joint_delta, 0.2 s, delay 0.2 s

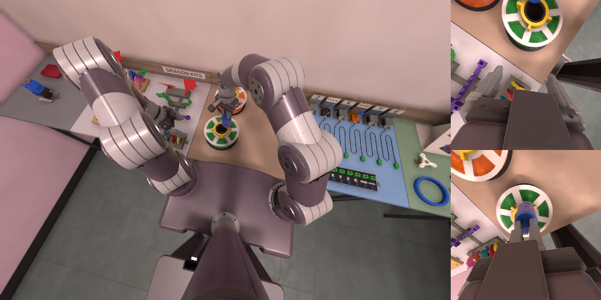R joints -38 35 23 77 0 44 61, 423 97 190, 0 0 -100, -39 -92 -1, 17. L joints 44 12 48 101 43 42 -147, 323 302 167, 17 -47 -87, -91 -41 4, 94. Torso joints 793. Base. Camera -3 14 823, 35 7 -93, 21 -98 0

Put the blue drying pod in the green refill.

R459493507511507490537483 L499499500500501499500500 B500500500
